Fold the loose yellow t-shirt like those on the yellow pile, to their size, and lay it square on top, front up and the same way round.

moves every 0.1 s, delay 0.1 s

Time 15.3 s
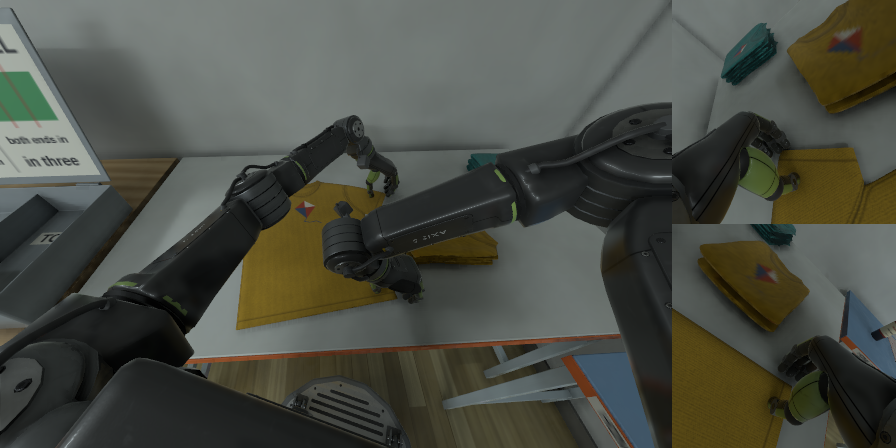C547 R529612307500600500598500520036t516521624i521572625m504572625r488573622l473575609e569530294 L535613386500600500401500487035t515478624i521428625m504428625r488427622l472425609e466566326

hold
Rt500503500i500496500m500495500r500495500l500496500 Lt500495500i500504500m500505500r500505500l500504500
Rt500504500
Ri500496500r500495500l500496500 Li500504500m500505500r500505500l500504500
Rt500504500i500496500m500495500r500495500l500495500 L500501499t500495500i500504500m500505500r500505500l500505500
Rt500504500i500496500r500495500l500495500 Lt500495500i500504500m500505500r500505500l500505500
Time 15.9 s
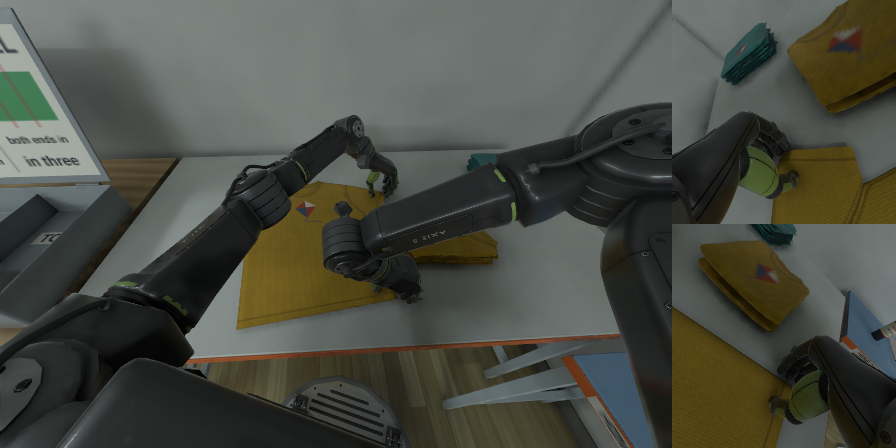C547 R529612307500600500598500520030t515523624i521568625m504568625r488568622l473571609e569530294 L535613386500600500401500487028t515475625i521432625m504433625r488432622l472429609e467566326

Rt500504500i500496500m500495500r500495500l500495500 Li500504500m500505500r500505500l500505500
Rt500499500i500496500m500495500r500494500l500495500 Lt500495500i500504500m500505500r500505500l500505500
Ri500496500m500495500r500495500l500494500 Lt500495500i500504500m500505500r500505500l500506500
Ri500496500m500495500r500494500l500494500 Lt500495500i500504500m500505500r500505500l500506500
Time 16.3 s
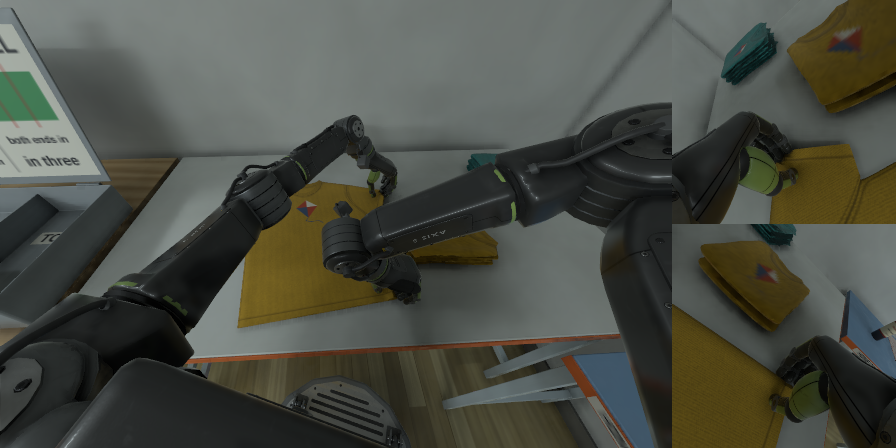C547 R529612307500600500598500520023t515526624i521564625m504563625r488562622l472565609e569530295 L535613386500600500401500487019t515471625i521436625m504438625r488438622l472435609e467566326

Ri500495500m500495500r500494500l500494500 Lt500494500i500505500m500505500r500505500l500506500
Ri500495500m500495500r500494500l500494500 Lt500494500i500505500m500505500r500505500l500506500
Ri500495500m500495500r500494500l500494500 Lt500494500i500505500m500505500r500505500l500506500
Ri500495500m500495500r500494500l500494500 Lt500493499i500505500m500505500r500506500l500506500
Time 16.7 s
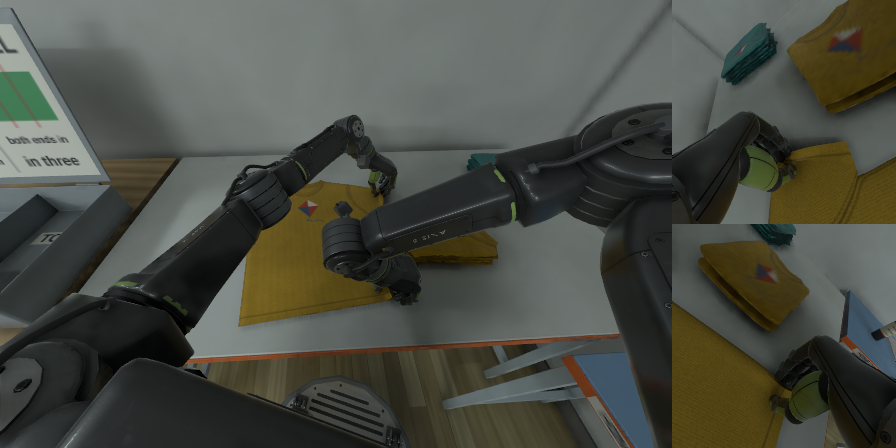C547 R529612307500600500598500520018t515525624i521558625m504556625r488555622l472558610e569530294 L535613386500600500401500487008t515466625i521442625m504444625r488444622l472442609e467566326

Ri500495500m500495500r500494500l500494500 Lt500493499i500505500m500505500r500506500l501506500
Ri500495500m500495500l501495500 Lt500493500i500505500m500506500r500506500l501505500
Ri500494500m500495500 Lt500493500i500506500
Ri500494499m500496500 Lt500497499i500507498m500504499
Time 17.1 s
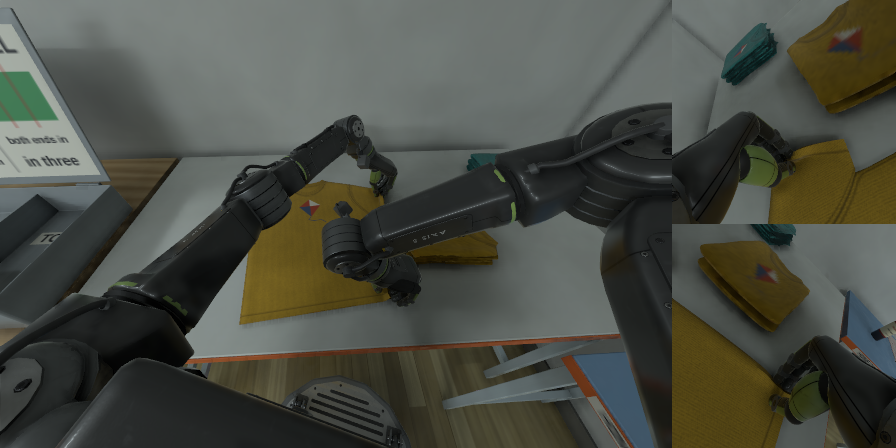C547 R529612307500600500598500520012t515525624i521553626m504551626r487548622l472551610e569530294 L535613386500600500401500487000t515462625i521446626m504449626r487451622l472449610e467566326

Rt500510499m500498499 Lt501488496m500504498
Rt501523494i499490496m500495497 Lt502474490i499513495m501508496
Rt503535488i498485493m501492495 Lt504462483i498517492m501510494
Rt503532486i498484492m501491495 Lt505459480i497519491m501511494
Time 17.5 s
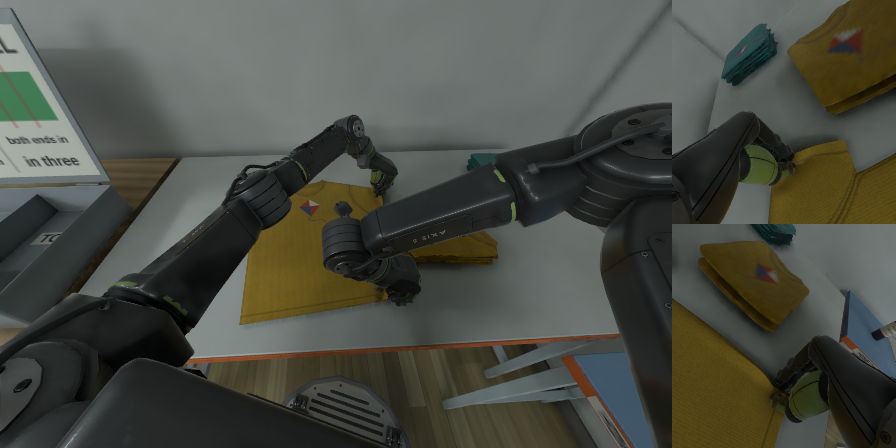C547 R529612307500600500598500520000t515531623i521546624m504546625r488547622l473549610e569530294 L535613386500600500401500487000t515463626i522450626m504452626r488453622l473451610e467566326

Rt503530487m501492496
Rt504530487i497482491
Ri498482491 Li497521490
Rt504530486
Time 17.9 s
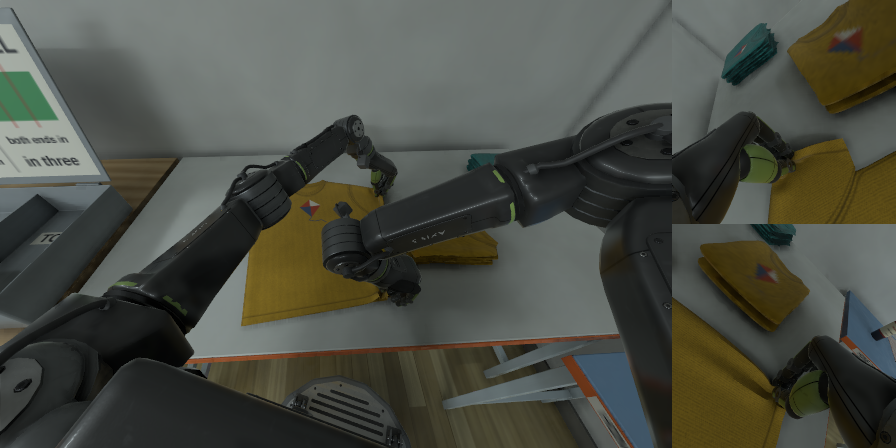C547 R529612307500600500598500520000t516536623i521547625m506546625r488547622l473549610e569530294 L535613386500600500401500487000t516461626i522448626m506451626r488453622l473451610e467566326

hold
Rt504530486
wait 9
R500498499 L499499498
R500496499 L499496498
R499492499 L499492498
R499489499 L499488499
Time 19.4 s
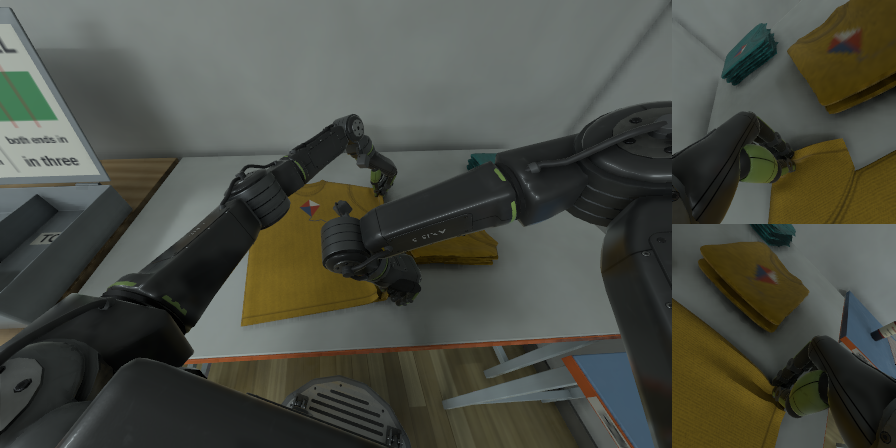C547 R529611307500600500598500520000t515536623i521547625m506546625r488547622l473549610e569529294 L535613386500600500401500487000t516461626i522448626m506451626r488453622l473451610e466566326

R499487499 L498486499
R499487499 L498485498
R499488499 L498486498
R499489499 L499488498
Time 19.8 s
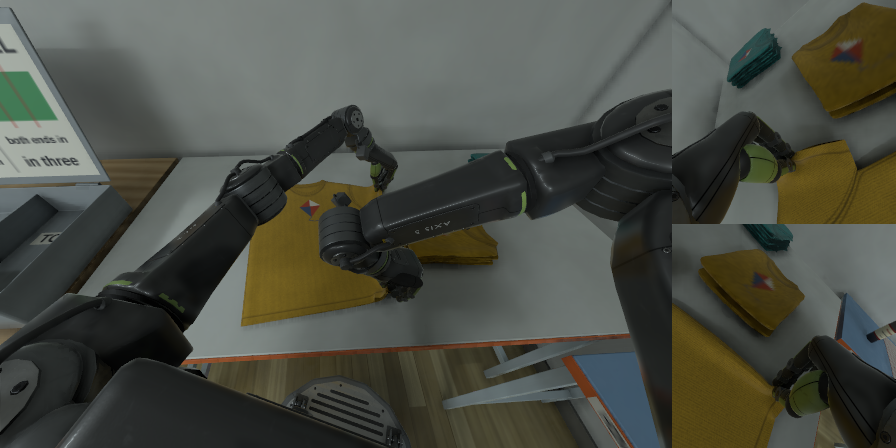C547 R528606307500600500598500520000t515536623i521547625m506546625r488547622l473549610e569527293 L534607386500600500401500487000t516461626i522448626m506451626r488453622l473451610e465564326

R499490499 L499490498
R499492499 L499492498
L500495499
hold
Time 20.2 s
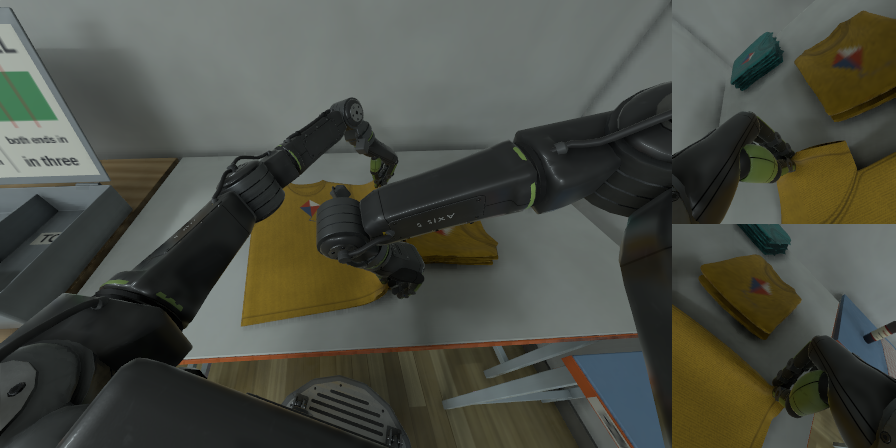C547 R528602307500600500598500520000t515536623i521547625m506546625r488547622l473549610e569524292 L534604386500600500401500487000t516461626i522448626m506451626r488453622l473451610e464563327

hold
hold
hold
R500497499 L497494498
R499495499 L493488497500499500500
